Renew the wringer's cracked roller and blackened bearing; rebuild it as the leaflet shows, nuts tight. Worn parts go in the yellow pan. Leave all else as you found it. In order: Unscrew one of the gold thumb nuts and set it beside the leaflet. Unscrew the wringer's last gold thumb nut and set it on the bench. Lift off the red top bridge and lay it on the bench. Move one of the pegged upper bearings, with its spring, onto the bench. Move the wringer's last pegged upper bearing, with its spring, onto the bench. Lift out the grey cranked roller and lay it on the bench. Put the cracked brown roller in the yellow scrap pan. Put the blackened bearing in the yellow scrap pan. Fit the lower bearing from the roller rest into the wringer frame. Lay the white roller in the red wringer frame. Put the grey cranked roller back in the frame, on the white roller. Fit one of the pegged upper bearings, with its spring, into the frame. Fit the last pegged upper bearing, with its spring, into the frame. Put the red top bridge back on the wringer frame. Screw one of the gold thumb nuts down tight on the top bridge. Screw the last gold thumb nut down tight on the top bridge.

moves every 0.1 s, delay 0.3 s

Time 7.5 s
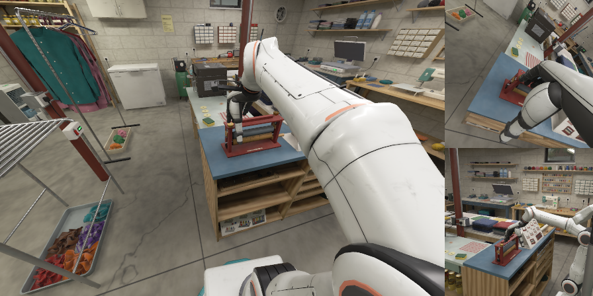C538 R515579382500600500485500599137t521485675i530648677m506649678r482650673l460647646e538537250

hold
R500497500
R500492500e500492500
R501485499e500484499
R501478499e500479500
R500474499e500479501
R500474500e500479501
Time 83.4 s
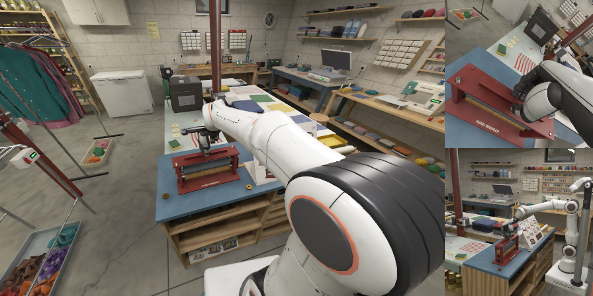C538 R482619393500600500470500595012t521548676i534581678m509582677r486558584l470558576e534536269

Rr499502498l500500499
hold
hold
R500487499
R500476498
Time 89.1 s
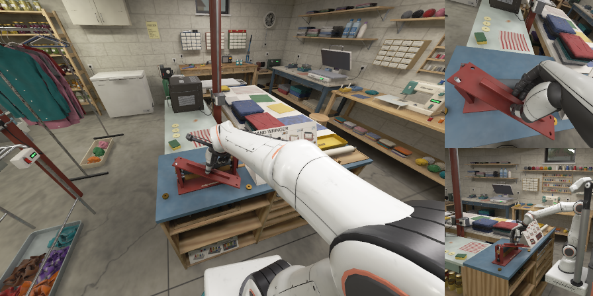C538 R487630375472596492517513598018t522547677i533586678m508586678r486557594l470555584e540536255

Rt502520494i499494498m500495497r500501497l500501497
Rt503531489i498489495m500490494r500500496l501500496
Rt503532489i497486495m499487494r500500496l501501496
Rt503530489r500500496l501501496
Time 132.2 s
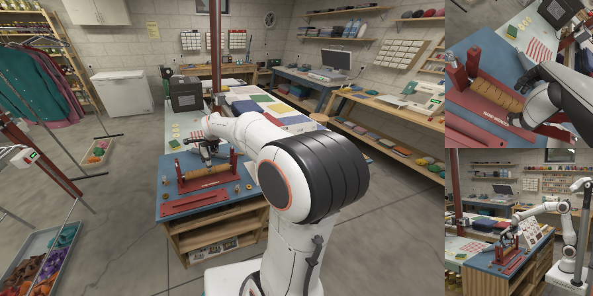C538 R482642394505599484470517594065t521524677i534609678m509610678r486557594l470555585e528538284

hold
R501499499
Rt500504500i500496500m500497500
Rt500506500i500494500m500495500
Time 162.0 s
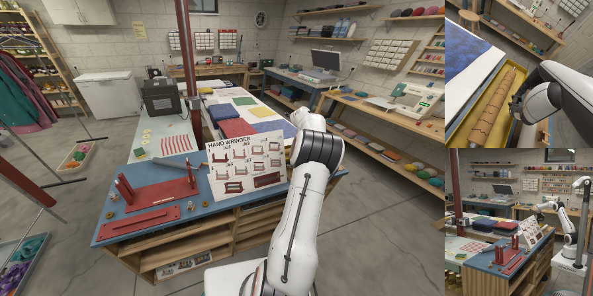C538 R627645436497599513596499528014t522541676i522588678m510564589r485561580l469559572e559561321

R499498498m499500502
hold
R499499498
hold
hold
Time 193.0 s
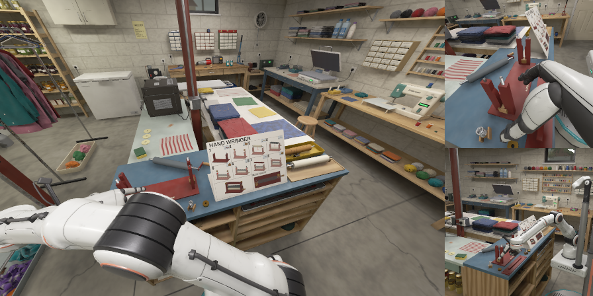C538 R395639344481579558595501530137t521487675i534648677m509648678r486557594l470555585e475562276

R560478514491491495500t500513500i500489500m500488500
R563487513495492496500t500516500i500490500m500488500
R563489513496492496500i500490500m500488500
R563490513496493495500t500502500i500489500m500488500
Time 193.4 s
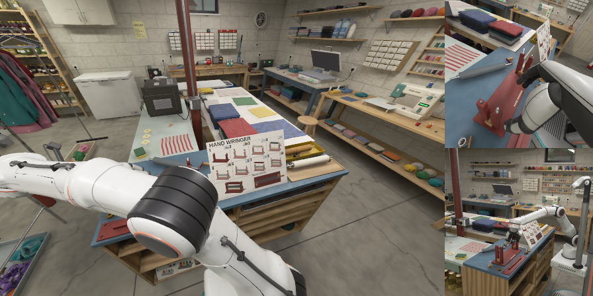C538 R410622348485594531590501543104t521507677i534632678m509632678r486557594l470555585e489551279

R564490513496493495500t500501500i500489500m500489500
R565491514497492495500t500501500i500496500m500495500
R564491514497493495500t500502500i500496500m500497500
R563490514496493495500t500499500i500498500
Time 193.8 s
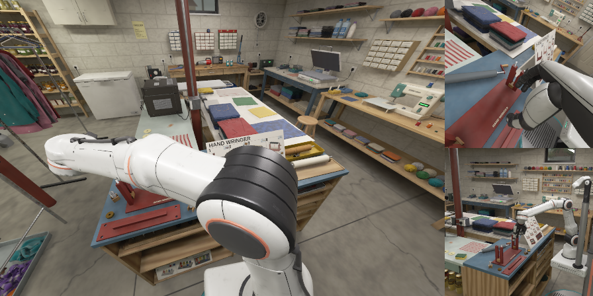C538 R437617353486597521584500554074t521521677i534617678m509616678r486557594l470555585e513539275

R563490514496492495500t500503499i500496499m500497499r500500498l501501499
R564490514497492495500t500501500i500499500m500499500r500500501l501500500
R564491514497493495500t500505500i500498500m500498500r500500499l500500499
R564491515498493496500t500500501i500501500m500501500r500500501l500500501
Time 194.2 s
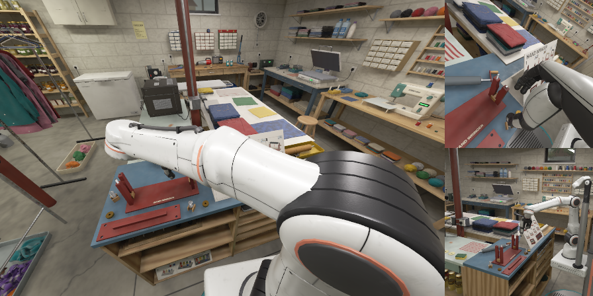C538 R464614359489599513576500565067t521522677i534610678m509610678r486557594l470555585e533536267

R563491516498493496500m500501500
R563490516498493496500t500499500i500501500
R563490518499492496500
R563491519499492496500
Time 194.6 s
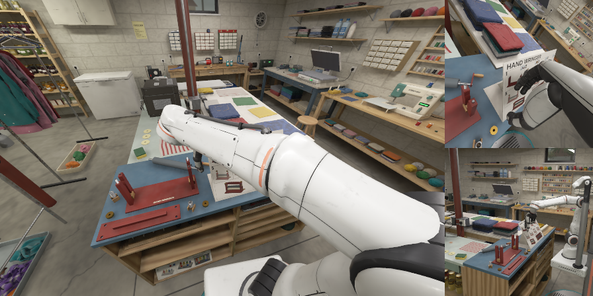C538 R492610365493600506567501574062t521525677i534608678m509608678r486557593l470555584e545537254

R562491519500493496500
R562491521500493497500
R562491522501492498500
R562491523501492498500
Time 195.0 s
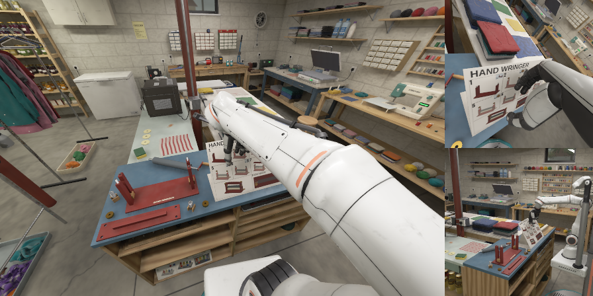C538 R519606372496600500556502583064t521524677i534609678m509609678r486557594l470555585e543538245

R562491523501493498500
R561491525502493498500
R561492525502492498500
R561492524502492499500
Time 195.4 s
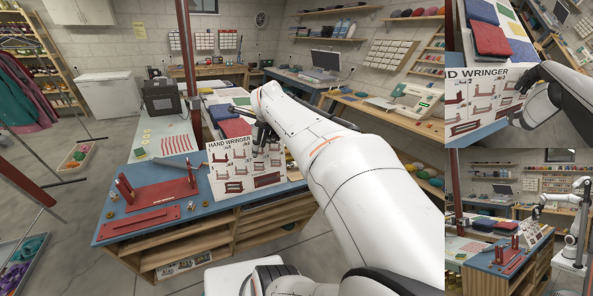C538 R546602381498600498545503589064t521524677i534609678m509609678r486557594l470556585e536538247

R561491525502493499500
R561491525501493499500
R561492525501493499500
R560493524502492499500
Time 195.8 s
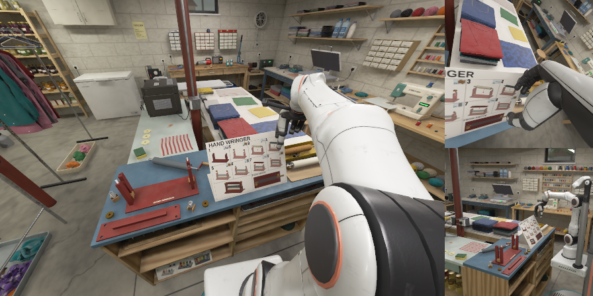C538 R572599391498600498532502595064t521524677i534609678m509609678r486557594l470556585e535536262

R560492524502492499500
R559493524501493499500
R558496524501492499500
R552504521501492500500
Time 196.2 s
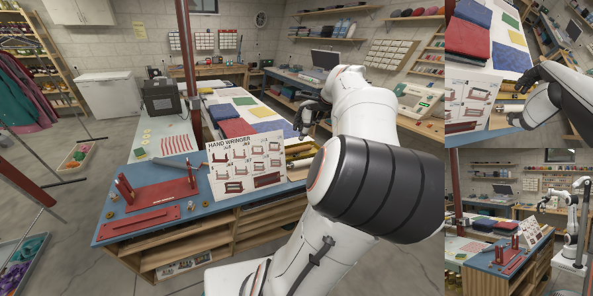C538 R598595402499600498520502598064t521524677i534609678m509609678r486557594l470556585e545538281

R547513518501492500500
R541525516502491499500
R533541514502490499500
R523554510501489500500
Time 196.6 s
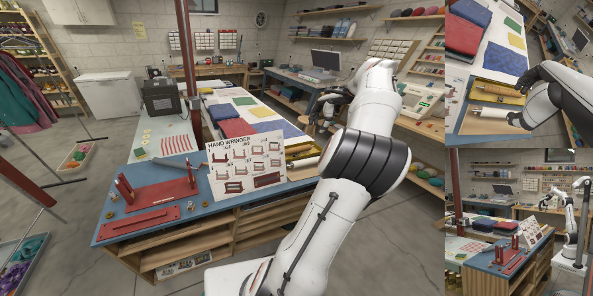C538 R623593412499600498507502600064t521524677i534609678m509609678r486557594l470556585e563548300

R512562505501490500500
R504563501501492500500
R499564499501492500500
R499560499501493500500
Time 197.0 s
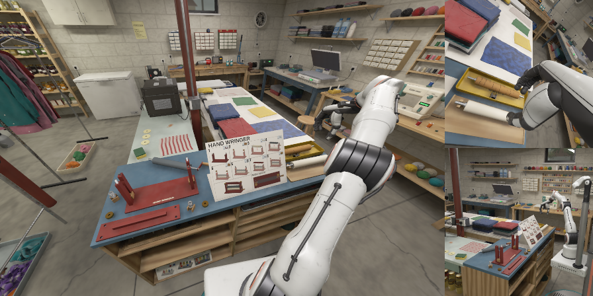C538 R638610418499600499491501600064t521524677i534609678m509609678r486557594l470556585e577562311

R499548499500494499500
R498532498500496499500
R498514499
hold
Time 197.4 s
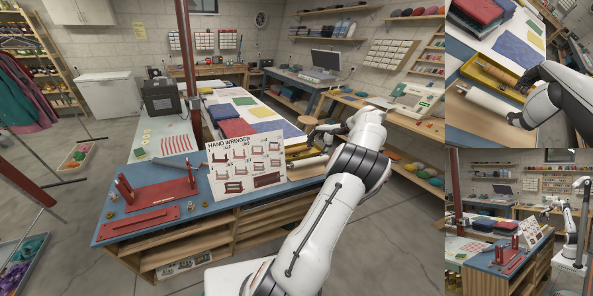C538 R639638419499600499478500598064t521524677i534609678m509609678r486557594l470556585e581566313

R499498499
hold
hold
hold
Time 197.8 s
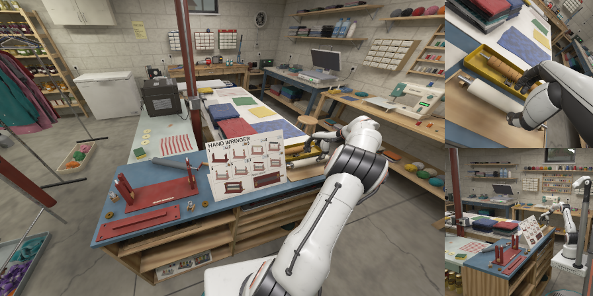C538 R639647419500600499474501597064t521524677i534609678m509609678r486557594l470555585e582568314

R498498498
hold
R498499499
hold
hold
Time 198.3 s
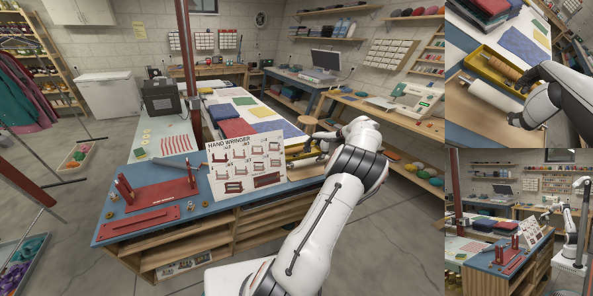C538 R639647419500600499475501597064t521524677i534609678m509609678r486557594l470555585e582568314

R500512499501499500500
R500525499
R500528499
R499519499
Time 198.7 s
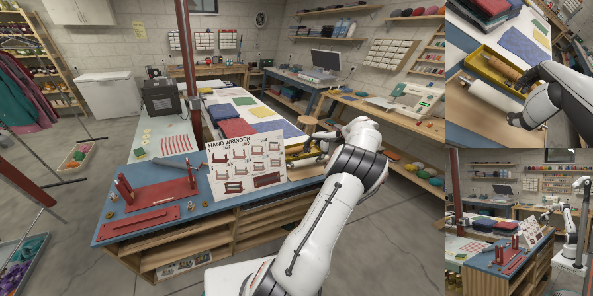C538 R638647419500600500474500597064t521524677i534609678m509609678r486557594l470555585e582568314

R499509499
hold
hold
Rt500503500i500497500m500497500
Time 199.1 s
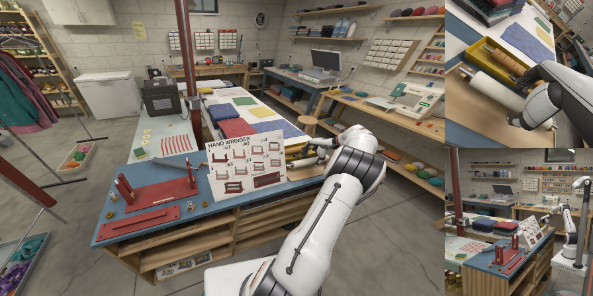C538 R638658419500600500474500596064t521524677i534609678m509609678r486557594l470555585e583570315

R499499499t500505500i500495500m500495500
Rt500505500i500495500m500495500
Rt500505500i500495500m500495500
Rt500504500i500495500m500495500
Rt500504500i500495500m500495500
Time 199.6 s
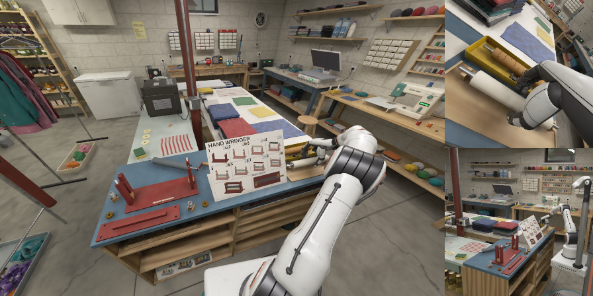C538 R638658419500600500474500596059t521527677i534607678m509606678r486557594l470555585e583570315

Rt500504500i500495500m500495500
Rt500504500i500495500m500495500
Rt499500500i500495500m500495500
Rt500499500i500499500m500501500
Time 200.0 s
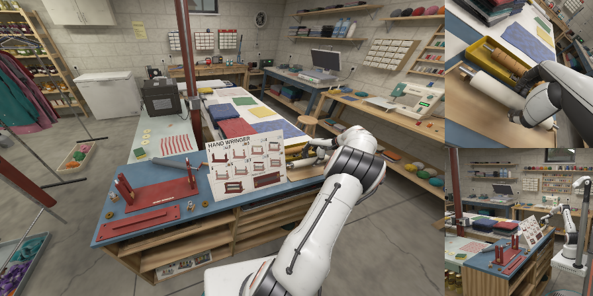C538 R638658419500600500474500596047t522532677i534600678m509599678r486557594l470556585e583570315

Rt501516497i499494499m500494498r500500498l500500498
Rt503532491i498487496m499487495r500500496l501500496
Rt504542486i498481494m499481493r500500496
Ri498481494r500500496l501501496
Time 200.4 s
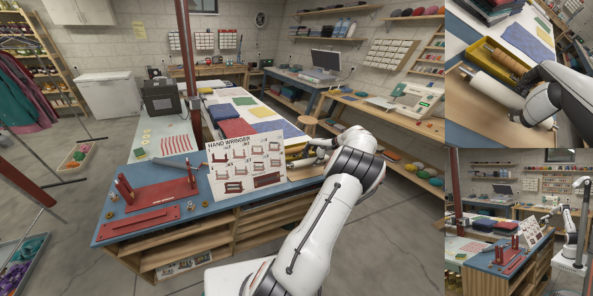C538 R638658419500600500474500596042t521533677i534596678m509596678r486557594l470556585e583570315

Ri498480494m499480492r500500496l501501496
Rt504540486r500501496
Rr500501496l500501497
R499496499r500501496l500501497
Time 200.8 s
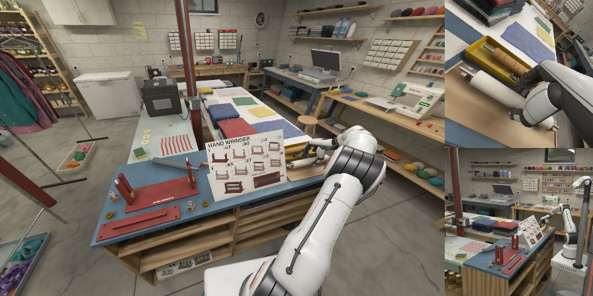C538 R638658419500600500474500596038t522536676i534595678m509595678r486557588l470556580e583570315

R499482499
R499464499500500500500i497480494r499501497l500501497
R500445500
R500433499499500499500r499502498l500501498
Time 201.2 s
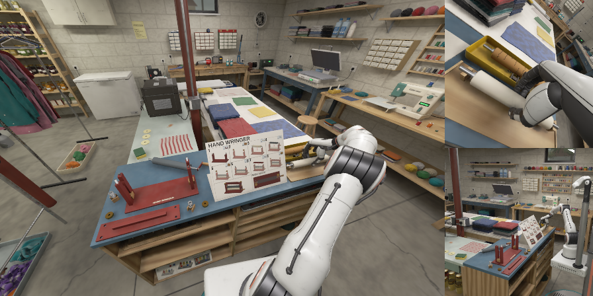C538 R638658419500600500474500596038t522536677i534595678m508595678r486558583l470558575e583570315

R499431499498499500500
R497431499498499500500
R493434498r500502499
R487434497498500499500
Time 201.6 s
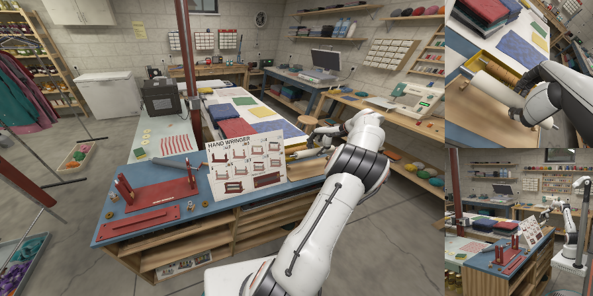C538 R638635419500600499474501596038t522536677i533595678m508595678r486559581l469559573e581567314

R477438495
R467444494498499500500
R456452492498499500500
R449461490497499500500
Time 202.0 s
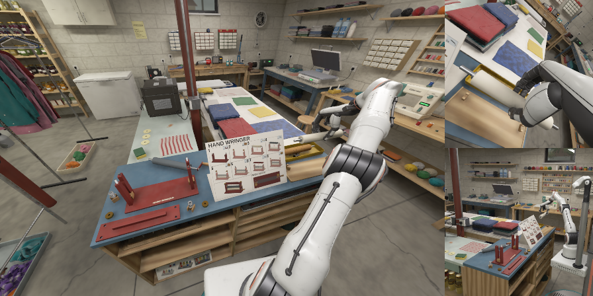C538 R635608418501600497473504596038t522536677i533595678m508595678r486561580l469559572e581568315

R442471489
R439480489498500499500
R437488488
R437492488499499500500
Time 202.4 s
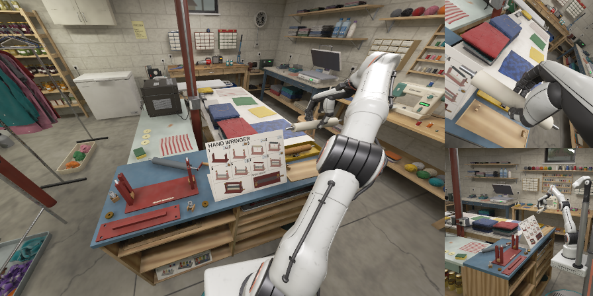C538 R615590415501600494472507596038t522536677i533595678m508595678r486561580l469559572e572559312

R437494488
R438494489498499500500
R437494489
R437494489
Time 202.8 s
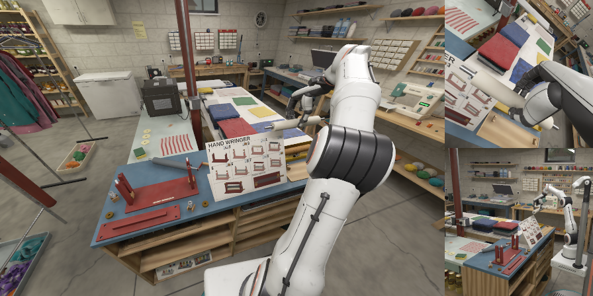C538 R588586410503600492472509596038t522536677i533595678m508595678r486561580l469559572e555545299

R438494488499499500500t503540486
R438494488498499500500
R439495489
R438495489499500501500
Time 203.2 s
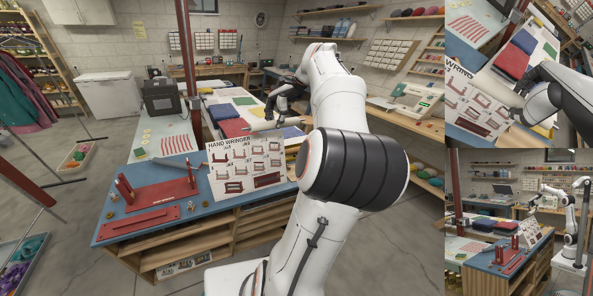C538 R561585406504599490472511595038t522536677i533595678m508595678r486561580l469559572e543539287

R439494489499499501500
R438494489498499501500
R439495489
R438495489499499500500
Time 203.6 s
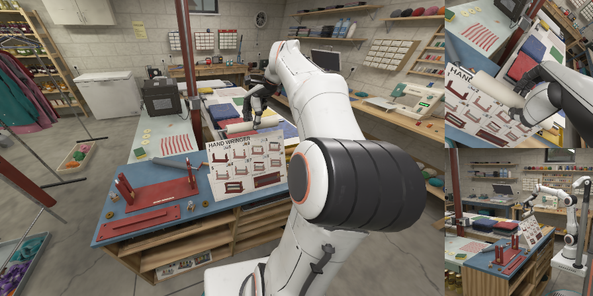C538 R534585401504599488471513595038t522536677i533595678m508595678r486561580l469559572e537537279

R438494488499499500500
R440495489
R446496490499500501500
R454498492
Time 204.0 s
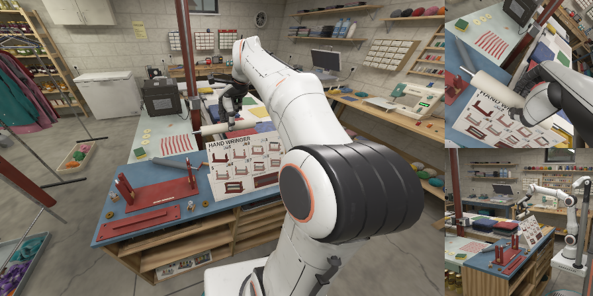C538 R506584397506599486470515594038t522536677i533595678m508595678r486561580l469559572e534537277

R471506495499499501500
R488513497
R499510499
hold
